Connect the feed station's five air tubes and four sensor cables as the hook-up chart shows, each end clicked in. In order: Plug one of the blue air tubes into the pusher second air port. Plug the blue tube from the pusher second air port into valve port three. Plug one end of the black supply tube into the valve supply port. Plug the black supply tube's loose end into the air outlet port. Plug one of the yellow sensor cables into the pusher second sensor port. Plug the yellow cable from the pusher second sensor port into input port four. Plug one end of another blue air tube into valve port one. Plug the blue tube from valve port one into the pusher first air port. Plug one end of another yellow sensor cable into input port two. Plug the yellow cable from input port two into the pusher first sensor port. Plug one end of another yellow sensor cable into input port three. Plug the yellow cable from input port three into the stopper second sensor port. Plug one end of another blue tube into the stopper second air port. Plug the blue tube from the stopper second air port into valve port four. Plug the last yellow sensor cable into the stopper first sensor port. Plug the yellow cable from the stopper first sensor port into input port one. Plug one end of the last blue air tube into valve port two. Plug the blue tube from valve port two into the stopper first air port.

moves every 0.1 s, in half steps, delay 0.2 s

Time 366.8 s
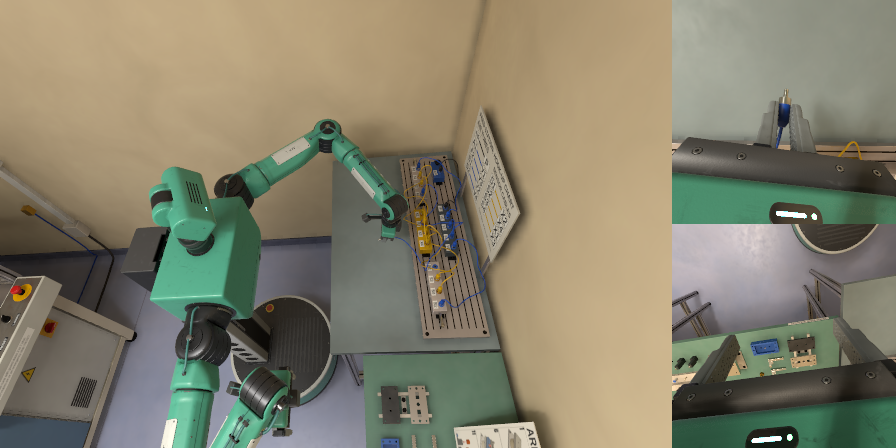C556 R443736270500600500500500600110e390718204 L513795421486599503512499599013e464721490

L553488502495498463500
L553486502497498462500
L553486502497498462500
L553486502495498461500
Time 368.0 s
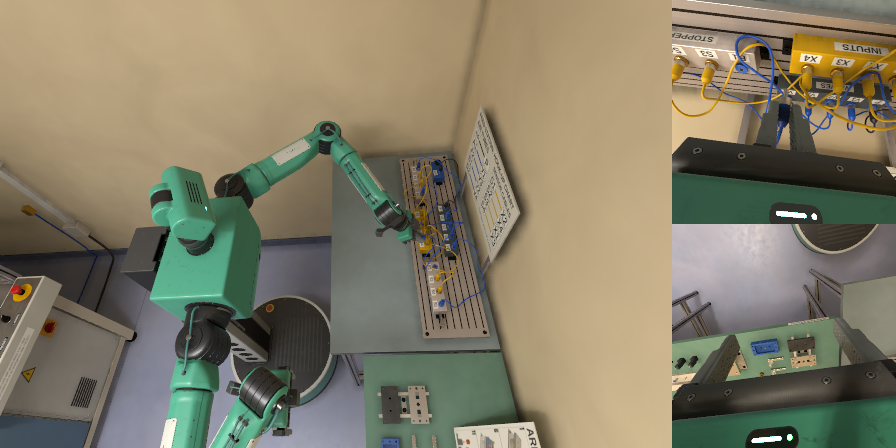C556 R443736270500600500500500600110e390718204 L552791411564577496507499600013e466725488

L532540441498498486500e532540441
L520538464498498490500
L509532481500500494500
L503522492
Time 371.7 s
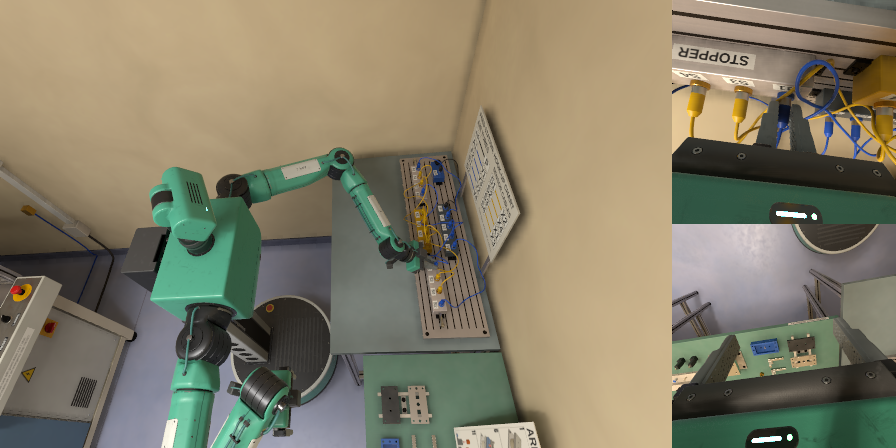C556 R443736270500600500500500600110e390718204 L559808397577564497505499600013e472741473

L496494500
L496496500
L496500500
hold
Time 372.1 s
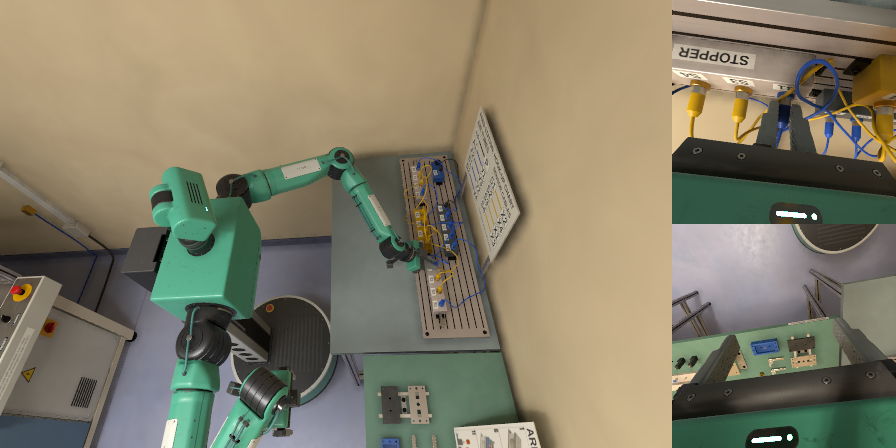C556 R444736270500600500500500600110e390718204 L560808397576565496506499600013e472740474

hold
hold
L496500502500500500518
L494498500
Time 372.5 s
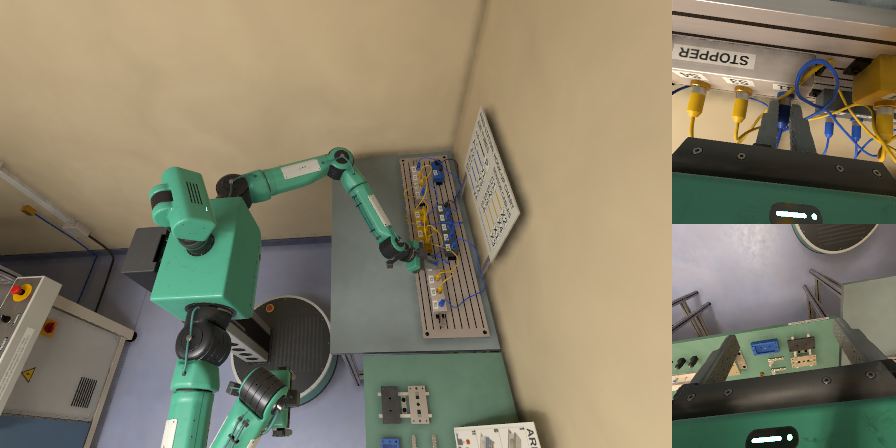C556 R443736270500600500500500600110e390718204 L560808397576565496506499600013e472741473

L487488501
L478474505499500503500
L464458506500500504500e494470522
L455446506500500504500e492462527
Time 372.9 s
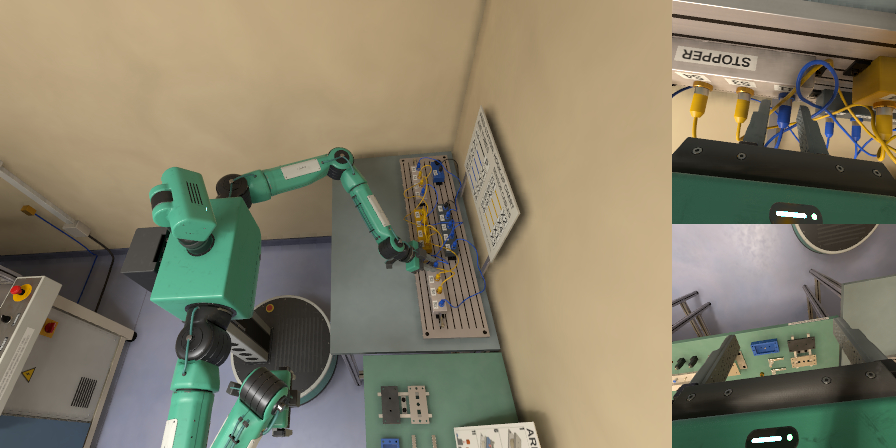C556 R443736270500600500500500600110e390718204 L558808396576565496506499600031e472740474

L444434506501500508500e492454527
L436426503501500513500e491452525
L430422499501500517500e492446523
Re504500500 L423428493501500519500e495448515
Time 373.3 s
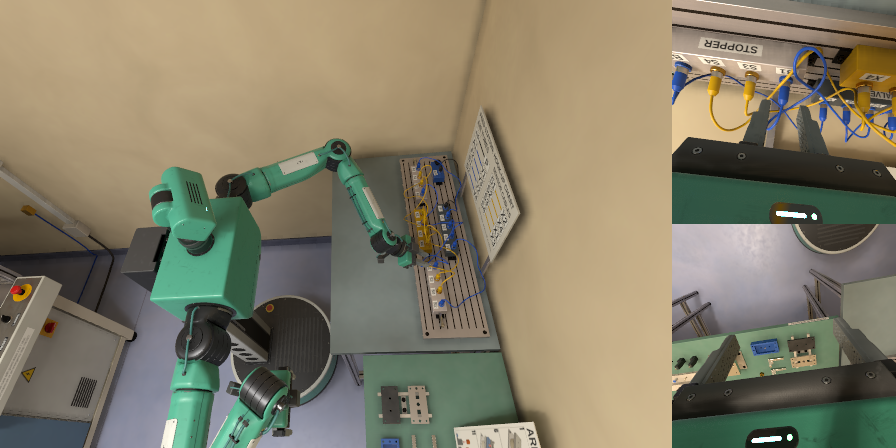C556 R443736270500600500500500600110e390718204 L548795397572569496506499600031e470730481

L415438483502500521500e500456504
L409446475501500519500e502464495
L403456469501500519500e507472486
L403460464501498517500e512472478
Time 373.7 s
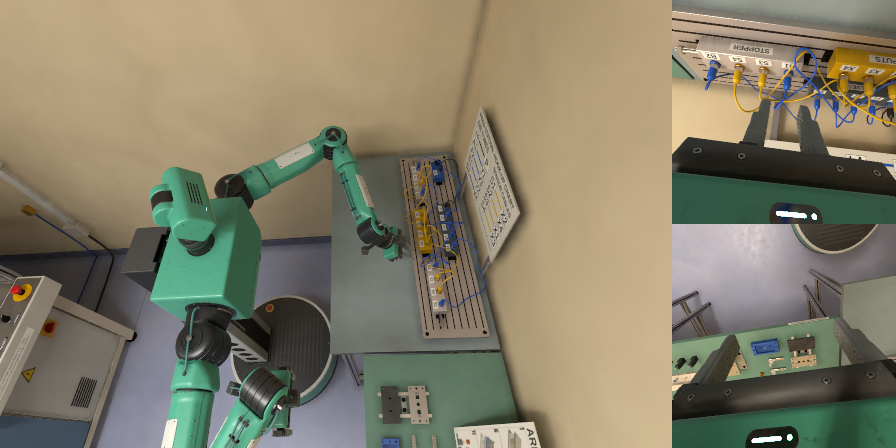C556 R443736270500600500500500600110e390718204 L534782395564577496507499600031e469722483

L405464464502498516500e515472474
L407466465502500516500
L419468471502500514500
L432474476501500513500
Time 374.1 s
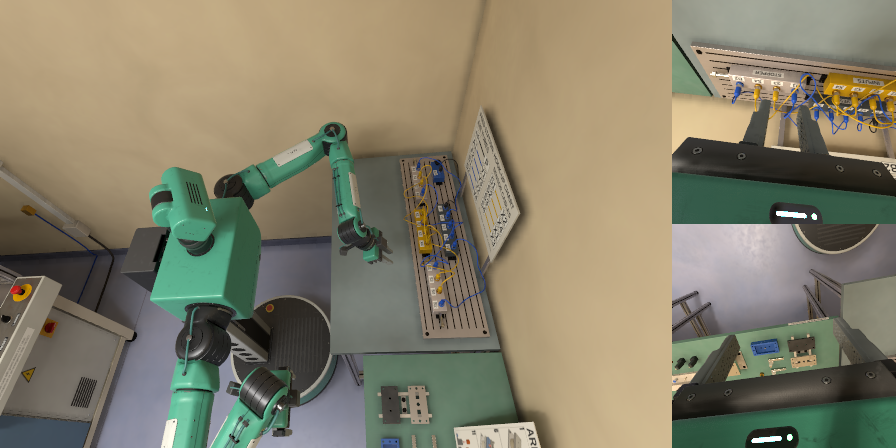C556 R443736270500600500500500600110e390719204 L514774388554584497506499600031e471716480

L450480484500500511500
L466488490
L482494494
hold
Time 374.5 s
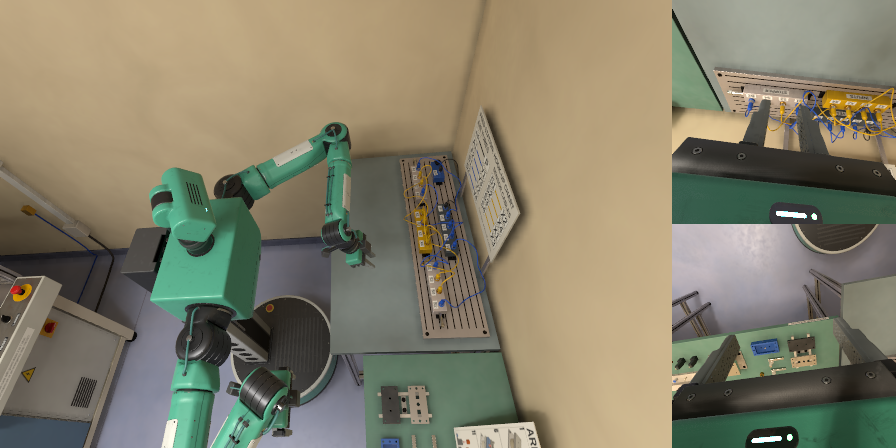C556 R443736270500600500500500600110e390719204 L499768382546589498507499600031e473713476

hold
L497498503
hold
hold
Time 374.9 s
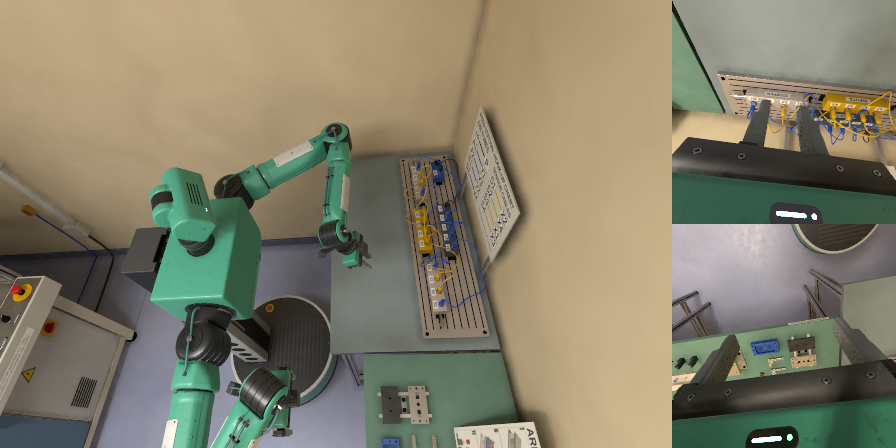C556 R443736270500600500500500600110e390719204 L497767381545589498507499600031e473713475

hold
hold
hold
hold
